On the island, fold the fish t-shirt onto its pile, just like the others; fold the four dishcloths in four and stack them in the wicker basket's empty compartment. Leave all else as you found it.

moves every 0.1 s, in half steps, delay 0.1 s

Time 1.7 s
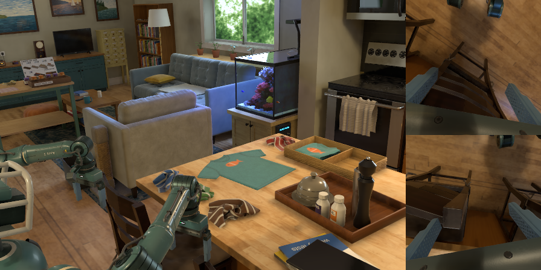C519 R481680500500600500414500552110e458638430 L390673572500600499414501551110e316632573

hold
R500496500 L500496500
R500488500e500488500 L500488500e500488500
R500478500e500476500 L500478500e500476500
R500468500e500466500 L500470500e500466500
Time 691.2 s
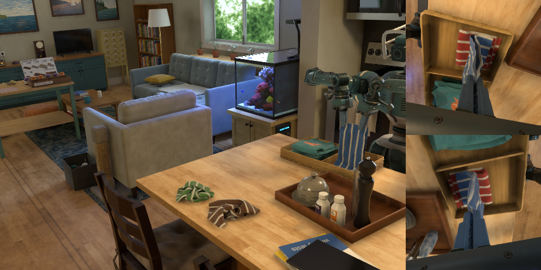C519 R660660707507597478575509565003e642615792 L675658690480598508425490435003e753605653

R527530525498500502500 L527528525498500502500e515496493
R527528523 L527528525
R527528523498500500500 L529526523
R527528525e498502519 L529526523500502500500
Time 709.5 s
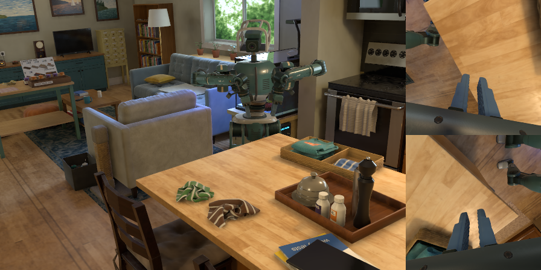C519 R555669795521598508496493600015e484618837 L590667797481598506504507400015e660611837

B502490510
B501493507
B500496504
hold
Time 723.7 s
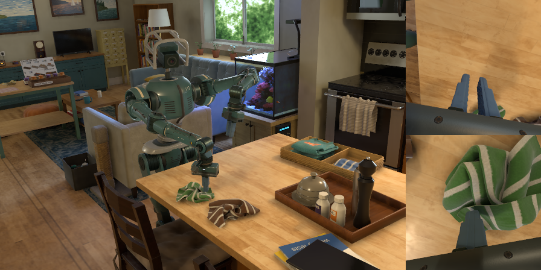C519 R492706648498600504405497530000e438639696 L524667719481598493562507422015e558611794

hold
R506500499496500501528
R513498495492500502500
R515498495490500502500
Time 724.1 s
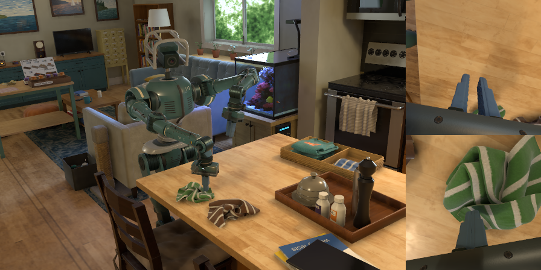C519 R492706648498600502405497530007e439639697 L524667719481598493562507422015e558611794

R515498493489500504500
R515500493489500504500
R513500495490500502500
R507504496
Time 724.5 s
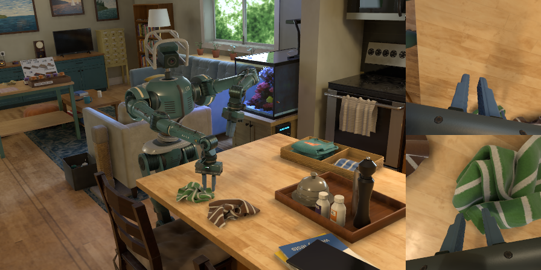C519 R496705647495600494405497531028e442639699 L524667719481598493562507422015e558611794

R502508498
R500512500
R500514500
R500512500
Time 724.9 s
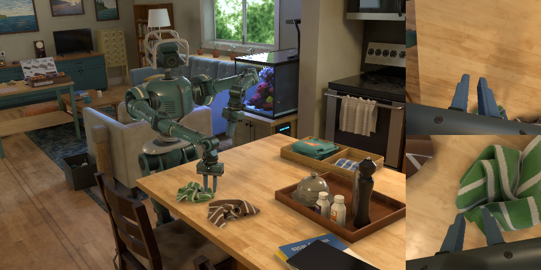C519 R496707646495600493405498530028e443641699 L524667719481598493562507422015e558611794

R500510500
R500512502
R500512502
hold
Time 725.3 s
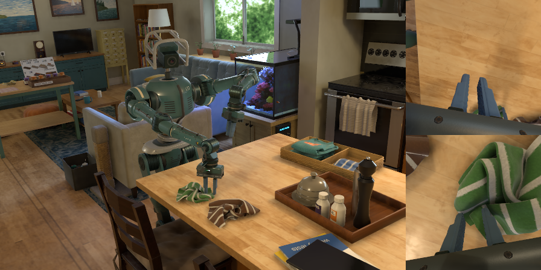C519 R496710646495600493405498530028e444642700 L524667719481598493562507422015e558611794

hold
hold
hold
R498502500500500502490
R498502500500500500490
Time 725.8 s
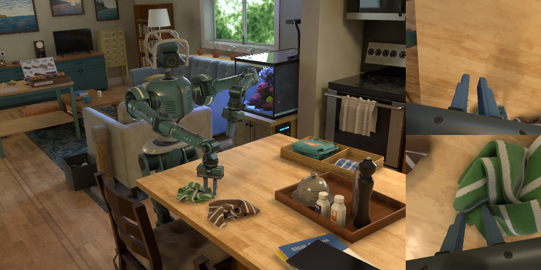C519 R496710647495600493405497530023e444642700 L524667719481598493562507422015e558611794

R496502501500500500490
R496502499500502500491
R496500499500502500493
R496500501
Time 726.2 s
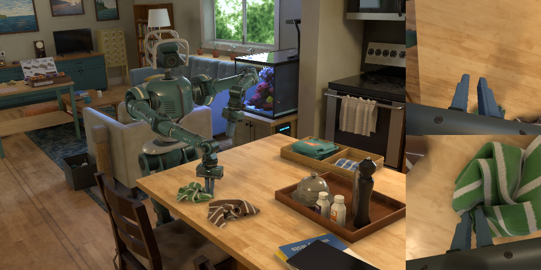C519 R495710647495600493405497531003e442642699 L524667719481598493562507422015e558611794

R496502501500500500495
R496500501
hold
hold
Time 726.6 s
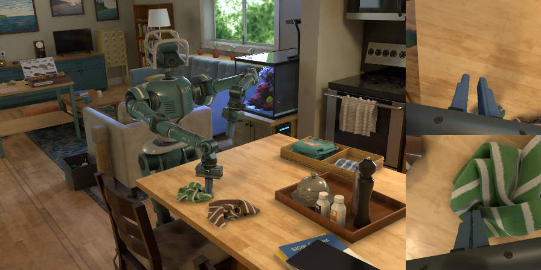C519 R495710647495600493405497531002e441641698 L524667719481598493562507422015e558611794

hold
R495478507502504498500 L507500505498500498515
R491456518505510495500 L516500511496500499500
R490446522507512495500 L519500515493500497500
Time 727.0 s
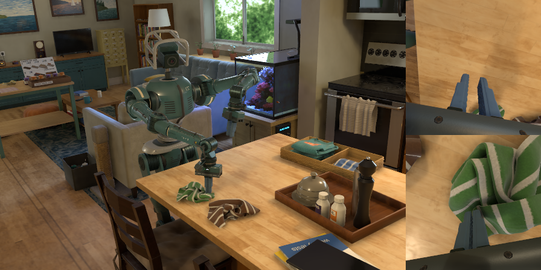C519 R494706649496600494406498534002e436638695 L526667720482598492562505422025e559611796

R490448522507512495500 L519500515493500497500
R492448522505512495500 L521500512496500499500
R492448524506512497500e469466490 L521500512496500499500
R500438533506512497500e476458494 L526500519494502501500
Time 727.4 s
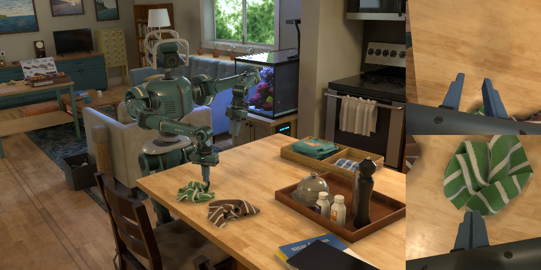C519 R492694654500600499410500543002e427631691 L530667723483598488562501422030e562611801

R508430543502512500500 L534498526495502505500
R514428548500514502500 L538498529493502507500e521512547
R514428548500514502500 L536498528493500507500e519510547
R514426548500514500500 L536498528495500507500e517512546
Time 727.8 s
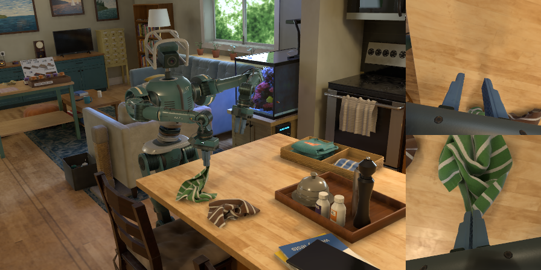C519 R495678664500600500415500552002e425621692 L538667729478596483561500421030e566614811

R513428546500512500500 L536498528495502507500e514514542
R513428546502512500500 L536498528495502507500e512514542
R514428548502514500500 L536498528494502509500e510514543
R514428548500514500500 L536498528494502509500
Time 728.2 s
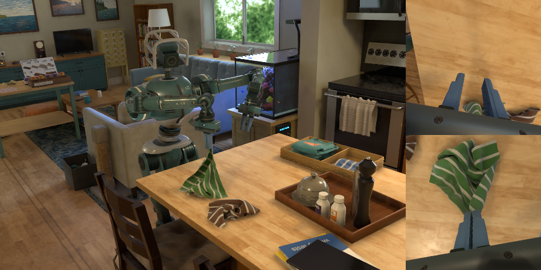C519 R498662674500600500421500561002e425613694 L546666735472594479560500420030e569617821

R514428548500514500500 L538498527495502507500
R514428548500514500500 L536498528495502507500
R513428546500512502500 L534498526495500507500
R519434545500510502500 L526500517495500507500
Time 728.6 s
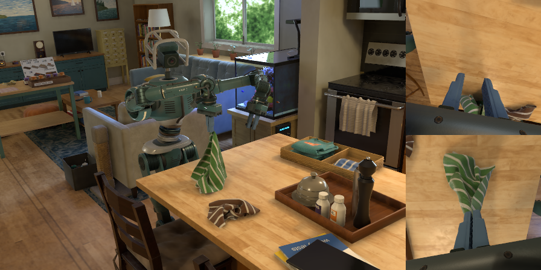C519 R501646685500600500427500569002e428605698 L554666741466591475559500419030e571620829

R525442544500508500500 L514500509495500505500
R525446542500508500500 L509500506495500505500
R525444544502508500500e531468533 L509498506497500507500
R527444544500508500500e532466539 L509500506497500507500
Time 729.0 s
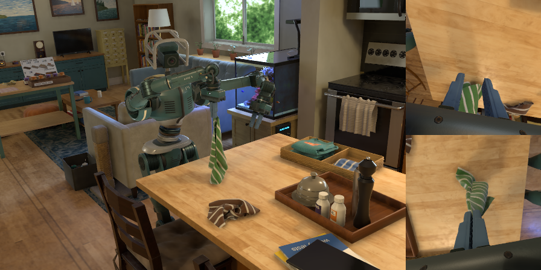C519 R506633695500600500432500573002e435599704 L556666743462588472559500419030e571622833

R527446544500508500500 L509500506495500505500
R527446544500506500500 L509500506495500505500
R527446542500506500500 L509500506495500507500
R527444542500508500500 L509500506495500507500
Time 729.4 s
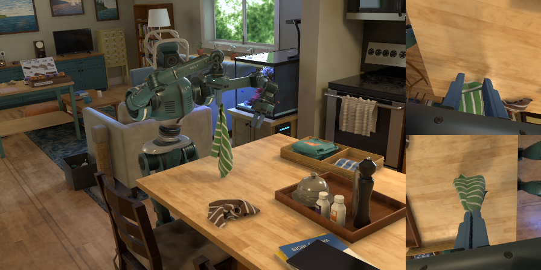C519 R513620704500600500436500577002e443593713 L558666745458585469559500419030e571624835

R525446542500508500500 L509498506497500505500
R521458537500506500500 L507498507497500505500
R518466527500504500500 L505500505497500505500
R515472524502504502500 L505502503
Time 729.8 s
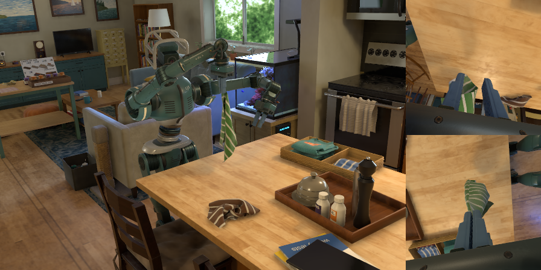C519 R517610712500600500440500580002e452589726 L560666746455583467559500419030e571625837

R512476520500504500500 L505500503498500502500
R506484509
hold
hold
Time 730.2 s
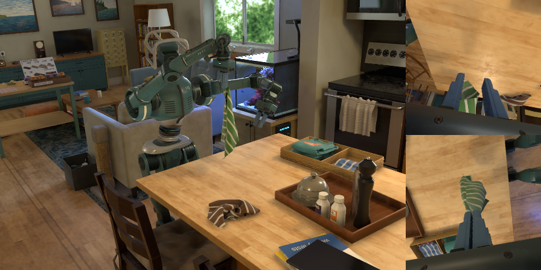C519 R519607714500600500441500581002e455587734 L561666747454582466559500419030e571626838

hold
hold
hold
R500502502
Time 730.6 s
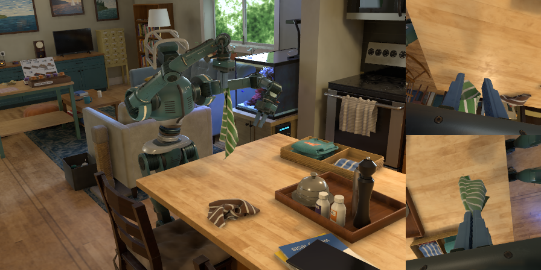C519 R519607714500600500441500581002e455587734 L561666746454582466559500419030e571626838

hold
hold
hold
hold
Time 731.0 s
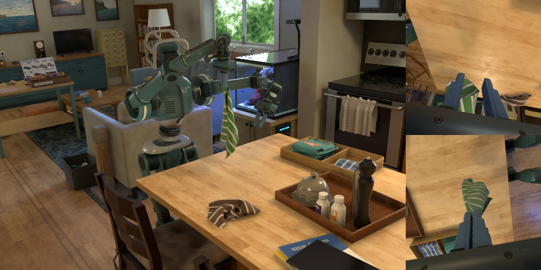C519 R519607715500600500441500581002e455587733 L561666746454582466559500419030e571626838

hold
hold
hold
hold
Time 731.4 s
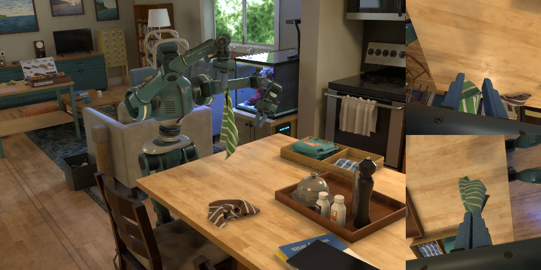C519 R519607714500600500441500581002e455587733 L561666746454582466559500419030e571626838

hold
hold
hold
hold
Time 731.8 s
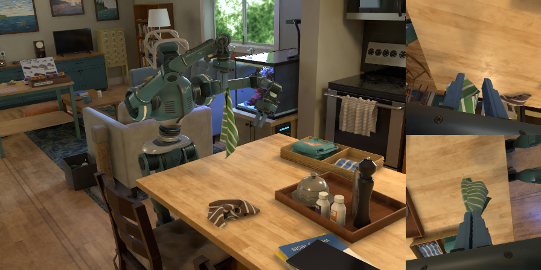C519 R519607714500600500441500581002e455587733 L561666746454582466559500419030e571626838

hold
hold
hold
hold
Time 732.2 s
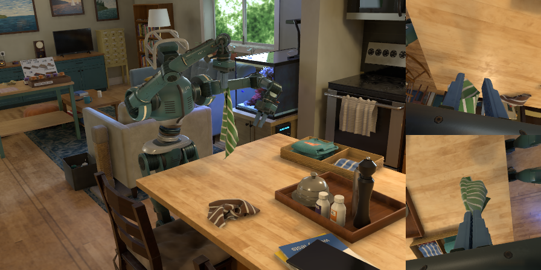C519 R519607714500600500441500581002e455587733 L561666746454582466559500419030e571626838

hold
hold
hold
hold
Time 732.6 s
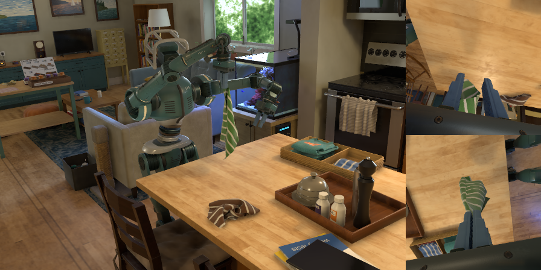C519 R519607714500600500441500581002e455587733 L561666746454582466559500419030e571626838

hold
hold
hold
hold
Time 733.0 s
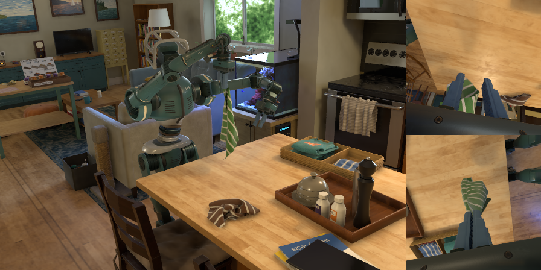C519 R519607714500600500441500581002e455587733 L561666746454582466559500419030e571626838

hold
hold
hold
hold
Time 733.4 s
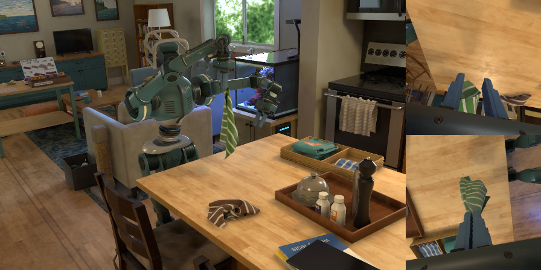C519 R519607714500600500441500581002e455587733 L561666746454582466559500419030e571626838

hold
hold
hold
hold
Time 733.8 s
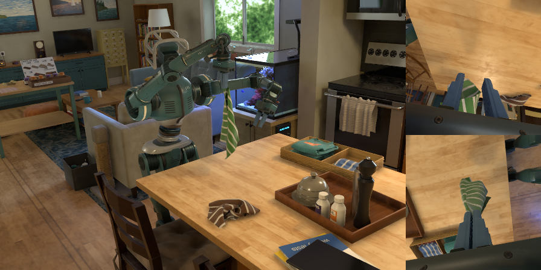C519 R519607714500600500441500581002e455587733 L561666746454582466559500419030e571626838

hold
hold
hold
hold
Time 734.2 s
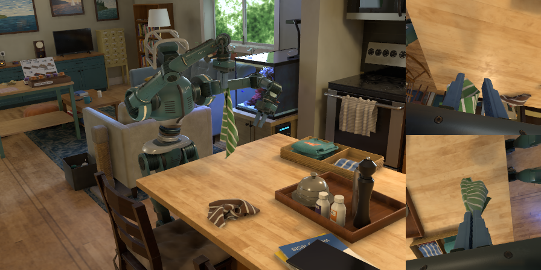C519 R519607714500600500441500581002e455587733 L561666746454582466559500419030e571626838

hold
hold
hold
hold
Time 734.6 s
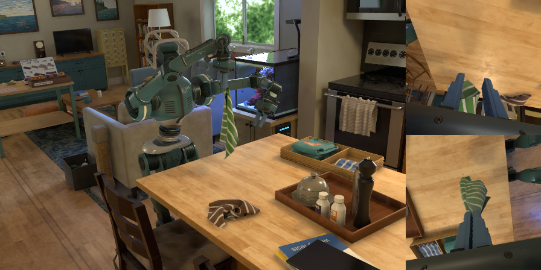C519 R519607714500600500441500581002e455587733 L561666746454582466559500419030e571626838

hold
hold
hold
hold
hold
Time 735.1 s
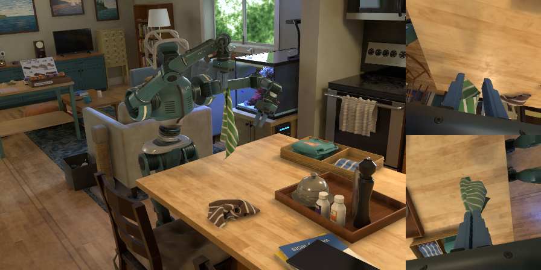C519 R519607714500600500441500581002e455587733 L561666746454582466559500419030e571626838

hold
hold
hold
R495524495502500498500 L496502499502500498500
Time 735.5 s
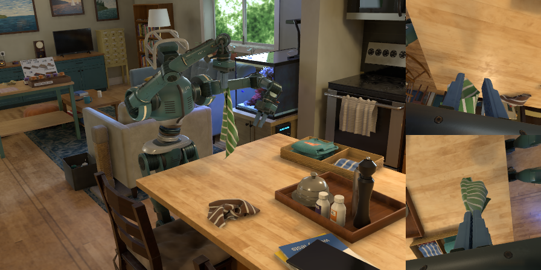C519 R519607714500600500441500581002e455587733 L561666746454582466559500419030e571626838

R490548492503500495500 L491504496503500495500
R486556489505500493500 L488504492503500495500
R486558489505500493500e447496449 L489504494503500495500
R479554486505500495500 L487504494505500495500e498486492
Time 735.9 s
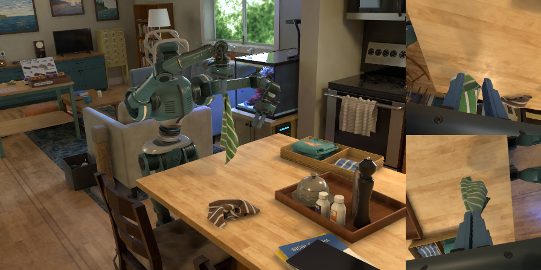C519 R517617713504600502441500581002e443585720 L559666745456584468559500419030e571625836

R471548479505500495500 L482504493505500493500
R466546472505500493500 L479504488503500493500
R466546472505500493500 L479508488503500495500
R468544474505500493500 L480508490505500495500
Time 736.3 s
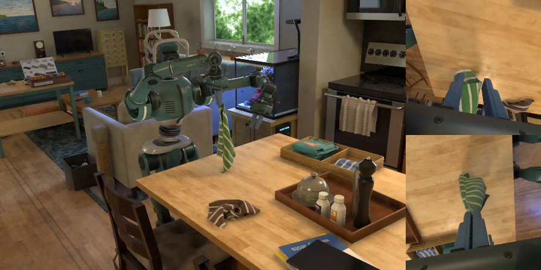C519 R510629708508599506441500581002e430587710 L555667743460587470559500419030e571623833

R468544474505500493500 L480506492505500493500
R466546472505500495500e451516469 L480504490503500493500
R466546472505500495500e454516472 L479504488503500495500
R466546474505500493500e452520473 L480506490505500495500
